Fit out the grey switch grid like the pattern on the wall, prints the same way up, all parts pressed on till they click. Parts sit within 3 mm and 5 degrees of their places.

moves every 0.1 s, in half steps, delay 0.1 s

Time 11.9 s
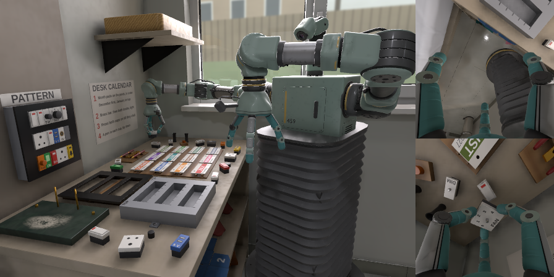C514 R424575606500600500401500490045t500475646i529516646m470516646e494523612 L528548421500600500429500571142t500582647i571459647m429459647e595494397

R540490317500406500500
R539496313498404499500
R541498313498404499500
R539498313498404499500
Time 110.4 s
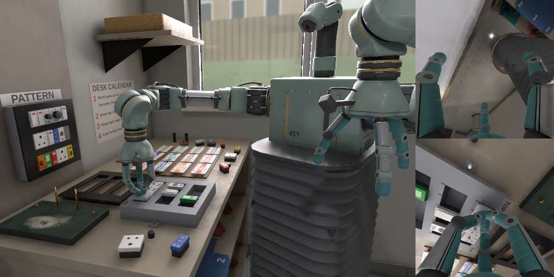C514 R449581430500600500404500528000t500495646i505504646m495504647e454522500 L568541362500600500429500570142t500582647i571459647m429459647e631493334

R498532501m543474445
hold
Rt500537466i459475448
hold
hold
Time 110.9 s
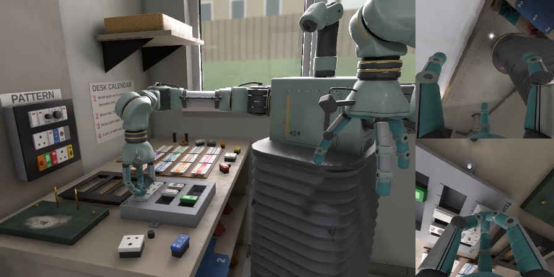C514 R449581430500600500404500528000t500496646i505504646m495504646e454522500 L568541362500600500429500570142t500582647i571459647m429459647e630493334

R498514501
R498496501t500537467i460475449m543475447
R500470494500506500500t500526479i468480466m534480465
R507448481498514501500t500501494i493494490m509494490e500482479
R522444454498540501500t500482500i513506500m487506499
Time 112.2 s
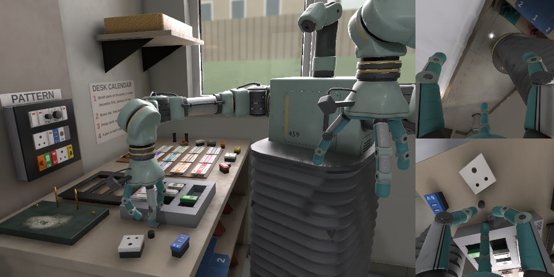C514 R462586400500600501458500591032t500476647i521512647m479512647e457529470 L567541361500600500429500570142t500582647i571459647m429459647e631493334

hold
hold
hold
hold
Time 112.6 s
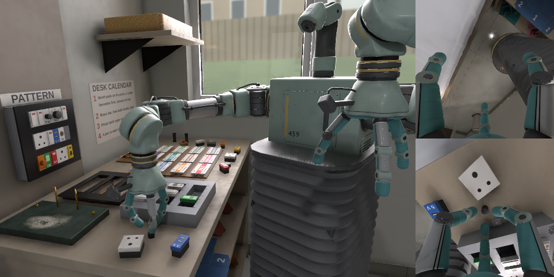C514 R462588399500600500460500592032t500476647i521512647m479512647e457531469 L567541361500600500429500570142t500582647i571459647m429459647e631493334

R501504502
R501512502
R501524502
R502530501
R502528501
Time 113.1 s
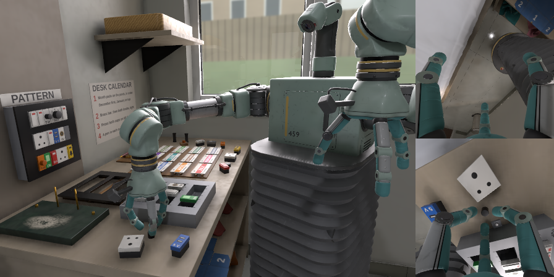C514 R462591399500600500460500592032t500476647i521512647m479512647e458533469 L567541361500600500429500570142t500582647i571459647m429459647e631493334

R502522501
hold
hold
hold
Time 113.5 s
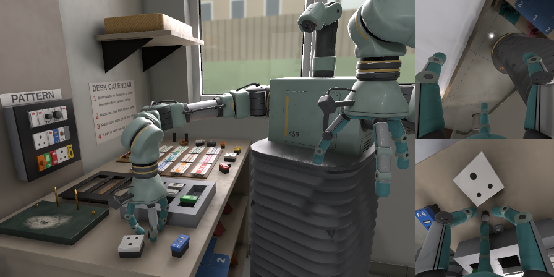C514 R462594399500600500460500592032t500476647i521512647m479512647e458535469 L567541361500600500429500570142t500582647i571459647m429459647e631493334

Rt500505500i496498500m504498500
Rt500506500i495497500m504497500
Rt500506500m505497500
Rt500506500i495497500m505497500
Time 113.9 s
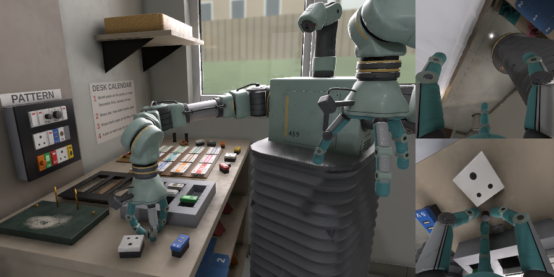C514 R462594399500600500460500592023t500481647i517510647m483510647e458535469 L567541361500600500429500570142t500582647i571459647m429459647e631493334

Rt500506500i495497500m505497500
Rt500506500i495497500m505497500
Rt500506500i495497500m505497500
Rt500503499i496498498m504498498
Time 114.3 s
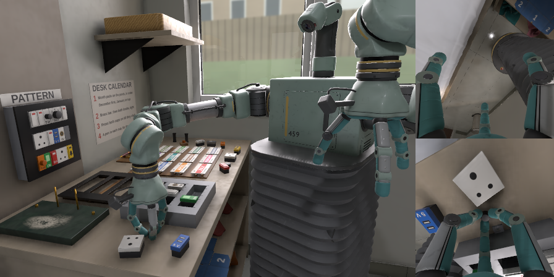C514 R462594399500600500460500592013t500487648i514508648m487508648e458535469 L567541361500600500429500570142t500582647i571459647m429459647e631493334

Rt500505496i492495495m508496495
Rt500508494i488493492m512493492
Rt500509495
Rm511494494
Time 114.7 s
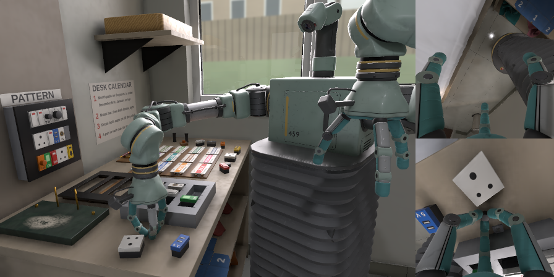C514 R462594399500600500460500592011t500487646i513507646m488507646e458535469 L567541361500600500429500570142t500582647i571459647m429459647e631493334

Rt500508496
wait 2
R501486502e501502498
R500470506
R497436520
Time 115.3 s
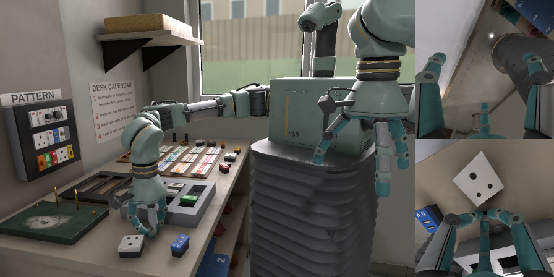C514 R462593399500600500460500592011t500487646i513507646m488507646e458535469 L567541361500600500429500570142t500582647i571459647m429459647e631493334

R492408538498504501500
R484404573500508500500
R477422607500512500500
R470452638500514500500
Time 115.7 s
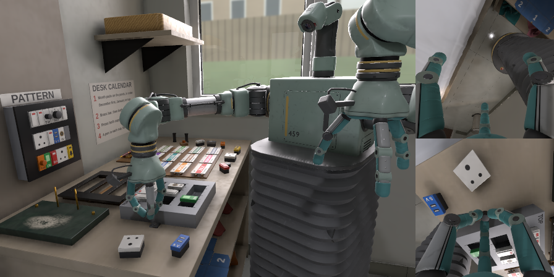C514 R460580407500600500463500593011t500487646i513507646m488507646e455527478 L567541361500600500429500570142t500582647i571459647m429459647e631493334

R464474656500516500500
R463488659500516500500
R469494649502516499500
R476498617502512499500
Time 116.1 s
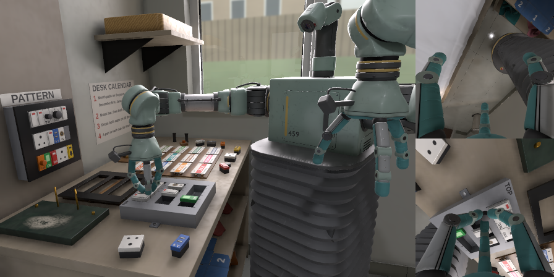C514 R454577431500600499471501596011t500487646i513507646m488507646e454525501 L567541362500600500429500570142t500582647i571459647m429459647e631493334

R485498584502508499500
R491502548
R497504524
hold
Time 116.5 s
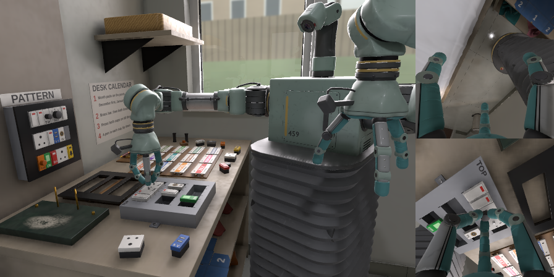C514 R452577441500600500474500597011t500487646i513507646m488507646e455525511 L567541362500600500429500570142t500582647i571459647m429459647e631493334

R501502504
hold
hold
hold
R502500499
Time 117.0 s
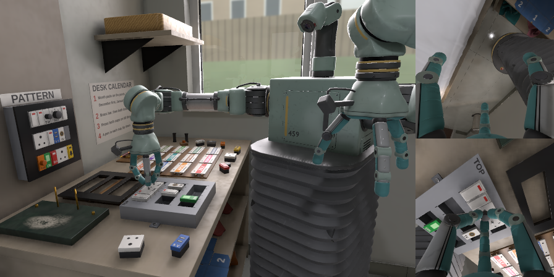C514 R452578442500600500474500597011t500487646i513507646m488507646e455526512 L567541362500600500429500570142t500582647i571459647m429459647e631493334

R502502499
R502506499
R502510499
R502512499
R502512499
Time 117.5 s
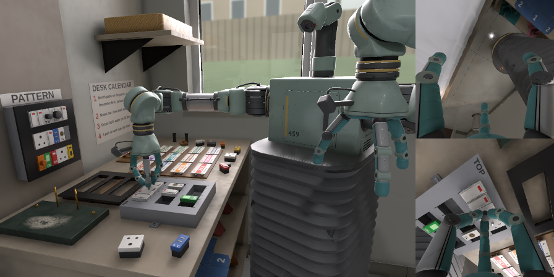C514 R452579441500600500474500597011t500487646i513507646m488507646e455526512 L567541362500600500429500570142t500582647i571459647m429459647e631493334

Ri488495494
hold
hold
hold
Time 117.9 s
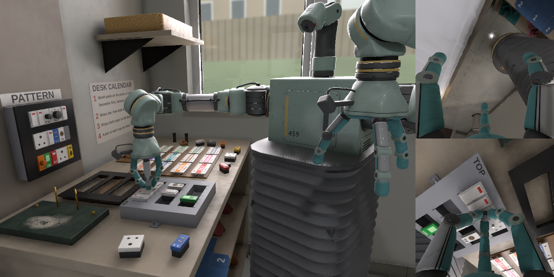C514 R452581441500600500474500597011t500488646i512507646m488507646e455527511 L567541362500600500429500570142t500582647i571459647m429459647e631493334

Rt500506498i491496496m509495496
Rt500502500i497498499m503498499
Rt500499500i501500500m499500500
Rt500498500i502501500m499501500
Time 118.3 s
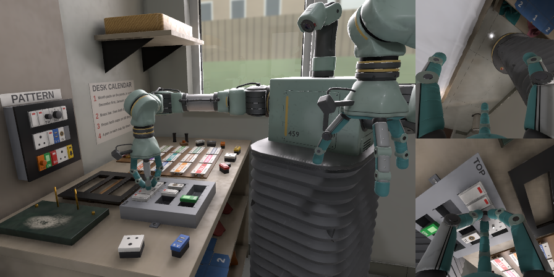C514 R452581441500600500474500597013t500487647i513508647m487507647e455527511 L567541362500600500429500570142t500582647i571459647m429459647e631493334

Rt500497499i503502499m498502499
Rt500496499i503502499m497502499
Rt500494500i504502500m495503500
hold
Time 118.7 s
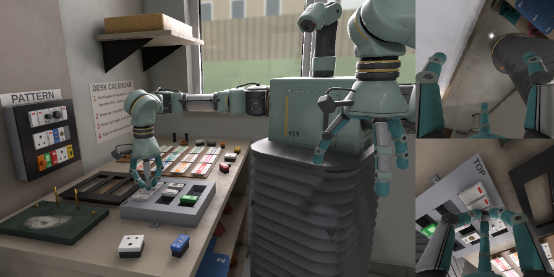C514 R452581441500600500474500597020t500483646i516509646m484509646e455527511 L567541362500600500429500570142t500582647i571459647m429459647e631493334

hold
Rt500498500m499501500
R502496501i501501500
R502486501
R502476501t500504500i496498500m504498500
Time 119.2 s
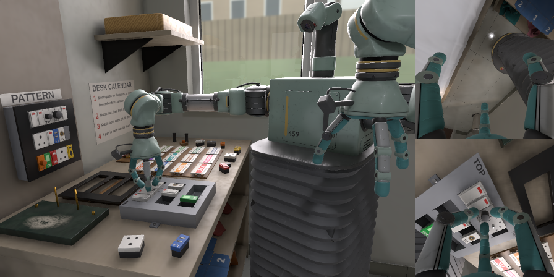C514 R452581441500600500474500597028t500478646i518511647m481511647e455527511 L567541362500600500429500570142t500582647i571459647m429459647e631493334

R502470501m505497500
R502472501t500504500
R502480501t500504500i496497500m505497500
Rt500504500i496497500m505497500
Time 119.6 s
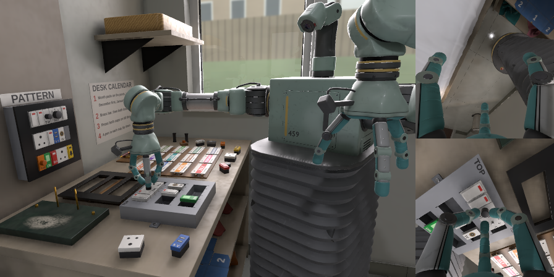C514 R452577441500600500474500597017t500483646i514508647m486508647e455525511 L567541362500600500429500570142t500582647i571459647m429459647e631493334

R501494502t500504500i496497500m505497500
Rt500504501i495497500m505497500
Rt500504501i495498500m505497500
Rt500505500i495497500m505497500
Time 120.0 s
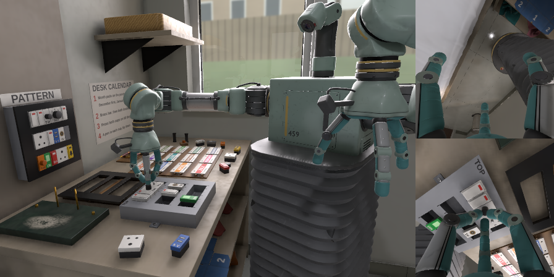C514 R452576441500600500474500597007t500488647i510505647m491505647e455525511 L567541362500600500429500570142t500582647i571459647m429459647e631493334

Rt500506499i495497499m505497499
Rt500506499
Rt500511494i486492491m515492490
Rt500506497i491495495m509495495
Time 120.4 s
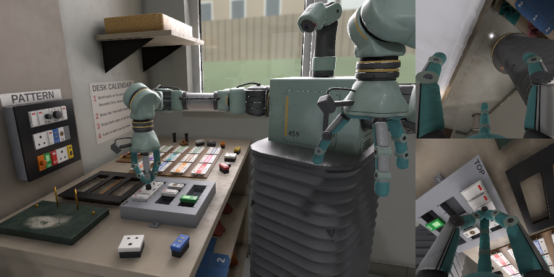C514 R452576442500600500474500597000t500493647i506503647m494503647e455525511 L567541362500600500429500570142t500582647i571459647m429459647e631493334

R502500501t500504498i494497497m506496497
R502510501m506496497
R502522501
R502534501
R502536501
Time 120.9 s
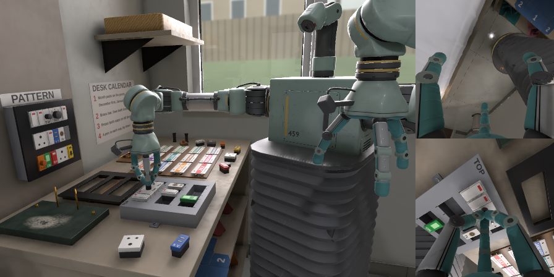C514 R452578442500600500475500597000t500492647i507503647m494503647e455526512 L567541362500600500429500570142t500582647i571459647m429459647e631493334

R501536502500500500500
R500534500t500504498i495497497m506497497
hold
hold
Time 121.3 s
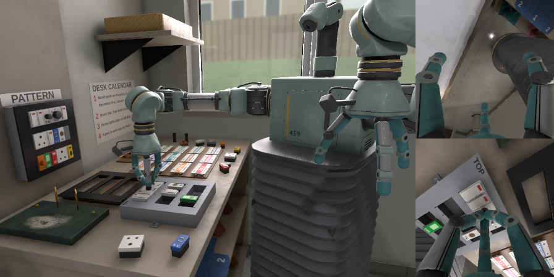C514 R452578442499600499475500597000t500492647i507504646m494503646e455526512 L568541362500600500429500570142t500582647i571459647m429459647e631493334

Rt500503498
Rm506497498
hold
R500526500
R500516500
R500500500
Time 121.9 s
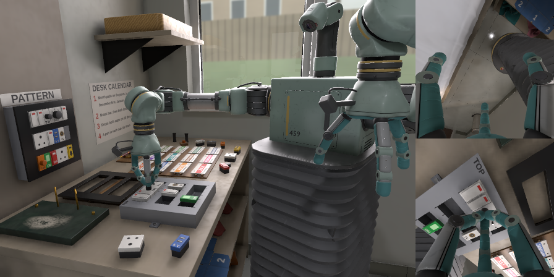C514 R452579442499600500475500597000t500492646i507504646m494504646e455526511 L568541362500600500429500570142t500582647i571459647m429459647e630493334

R500484500m505497498
R500478500t500493501i504502501m496502501
R502476499498498501500t500476502i519511502m480511502
R504480493498494501500t500471500i529517500m470518500
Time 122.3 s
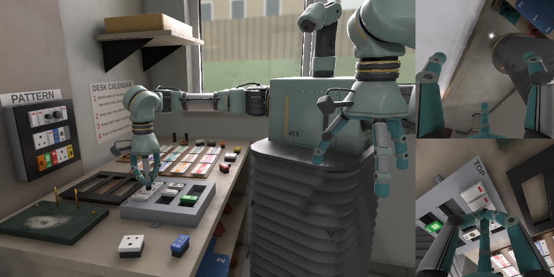C514 R452577441500600500474500597012t500484648i512506647m489506647e455525511 L567541361500600500428500570142t500582647i571459647m429459647e631493334

R505488482500486500500t500473499i526515499m473516499
R505496459500472500500
R504500436500458500500m493503499e491502434
R508504412500440500500t500498500m498501500
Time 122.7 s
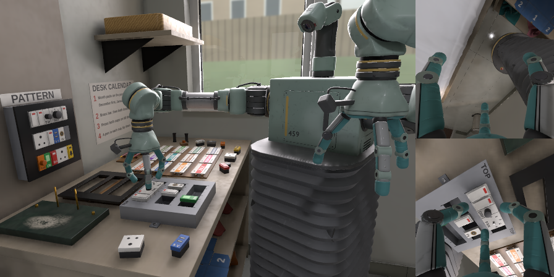C514 R452576437500600500463500593069t500457647i537521646m463521647e454524506 L567541362500600500429500570142t500582647i571459647m429459647e631493334

R508504393500428500500
R509506381500420500500
R509506374498414501500
R510506370498412501500
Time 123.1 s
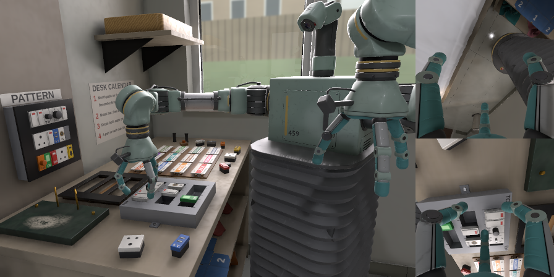C514 R453577419501600500430500572070t500457647i538521646m463522647e454523489 L567541362500600500429500570142t500582647i571459647m429459647e631493334

R510506370499412502500
R510506372499414502500
R510506376499416502500
R507506390498424501500
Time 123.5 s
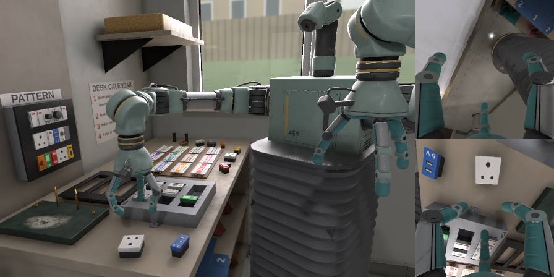C514 R454579397500600500404500528070t500457647i538521646m463522647e457520470 L567541361500600500429500570142t500582647i571459647m429459647e631493334

R506508407500434500500
R505516432498450501500
R505524453498466501500
R503526474498480501500
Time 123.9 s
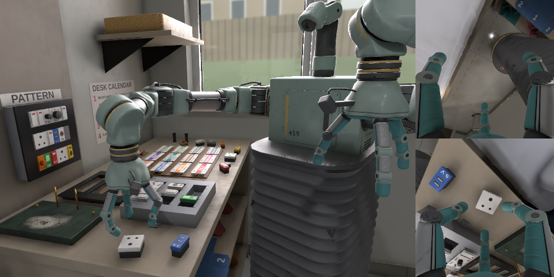C514 R455581386500600500400500502070t500457647i538521646m463522647e462520457 L567541361500600500429500570142t500582647i571459647m429459647e631493334

R502522487
R501512496
hold
hold
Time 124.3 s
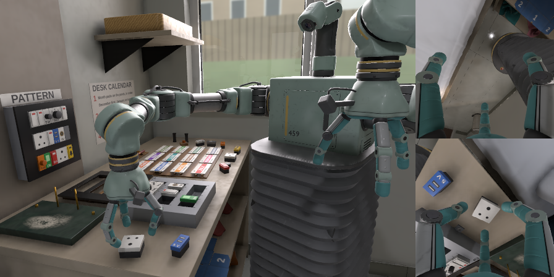C514 R455584384500600500400500498070t500457647i538521646m463522647e463522455 L567541361500600500429500570142t500582647i571459647m429459647e631493334

hold
R502504506
R503512510
R503524510
R500530508
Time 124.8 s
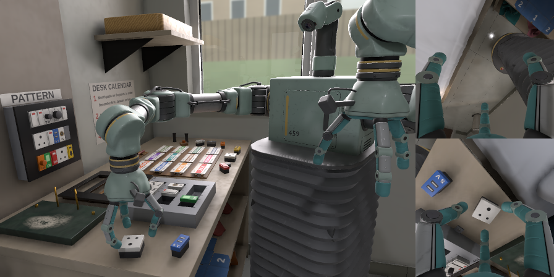C514 R455585385500600500400500498070t500457647i538521646m463522647e463523455 L567541361500600500429500570142t500582647i571459647m429459647e631493334

R501528504
R501520502
R501512502
hold
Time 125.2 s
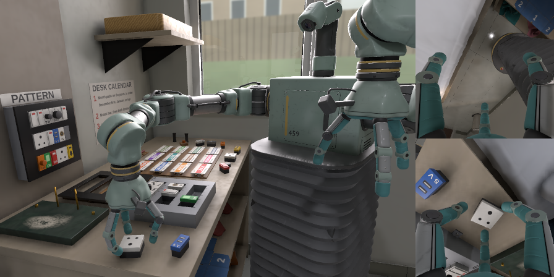C514 R455590385500600500400500498070t500457647i538521646m463522647e463525456 L567541361500600500429500570142t500582647i571459647m429459647e631493334

hold
R501498502t500504500i497498500m504498500
Rt500505500i496498500m504497500
Rt500505500i496498500m504497500
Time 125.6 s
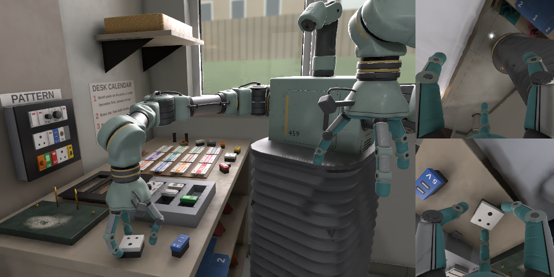C514 R455590385500600500400500498065t500460647i536520646m465520647e463526456 L567541361500600500429500570142t500582647i571459647m429459647e631493334

R502496501500498500500t500505500i496498500m505497500
Rt500505500i496498500m505498500
Rt500506500i496498500m505498500
R501498504t500506500i496498500m505497500
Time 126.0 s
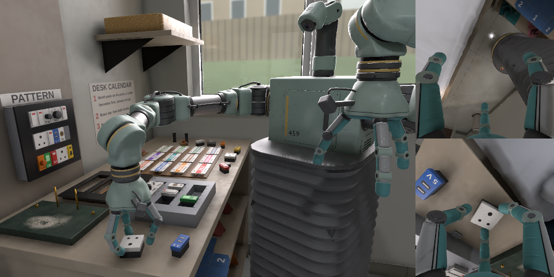C514 R455590385500600500400500498054t500466647i532518646m470518647e463525455 L567541361500600500429500570142t500582647i571459647m429459647e631493334

Rt500506500i500501500m501500500
Rt500506500
Rt500506500i500501500
R501498502t500506500
